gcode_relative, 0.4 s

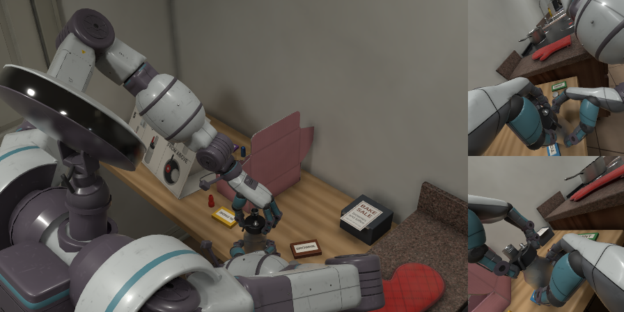R 587 105 68, 73 56 -38, 61 -79 0, 60, tips 23 17 153, 29 97 155, 6 96 154. L 595 111 146, 1 1 -100, -45 89 1, 50, tips 23 -22 153, 34 -90 154, 9 -93 154. Base. Camera -280 -701 1299, 56 57 -60, 69 -72 -3

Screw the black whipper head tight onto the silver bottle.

T1 G91 G1 X0.0 Y0.0 Z0.0 A0.0 B0.0 C0.0 S44.7
T2 G91 G1 X-0.2 Y-1.0 Z-0.5 A0.1 B-0.1 C-7.3 S34.8
